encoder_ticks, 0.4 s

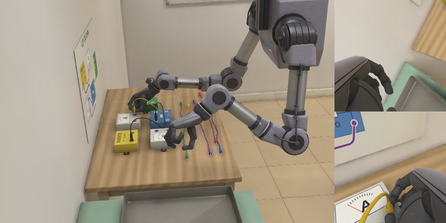R joints 18 5 78 5 -51 59, 639 -288 52, 36 52 -78, 71 -69 -13, 0, tips 16 38 108, 22 58 110, 5 45 62, -12 43 56, -28 40 51. L joints -1 16 131 1 -82 -13, 461 362 205, 21 37 -90, -96 24 -12, 10, tips 15 -29 108, 22 -64 109, 5 -44 74, -11 -40 66, -27 -38 59. Torso joints 599. Base. Camera 505 1578 918, -1 -91 -42, -100 4 -6
2256,2105,2935,2109,1468,2716,0,16,38,108,22,58,110,5,45,62,-12,43,56,-28,40,51,2038,2226,3539,2065,1116,1895,10,15,-29,108,22,-64,109,5,-44,74,-11,-40,66,-27,-38,59,599,0,0,2048

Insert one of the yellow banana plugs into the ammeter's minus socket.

2248,2101,2922,2109,1485,2716,0,23,66,89,20,26,79,5,45,62,-12,42,56,-27,40,51,2036,2230,3541,2066,1115,1897,11,14,-28,108,23,-65,109,5,-44,74,-12,-40,65,-27,-38,59,598,0,0,2048
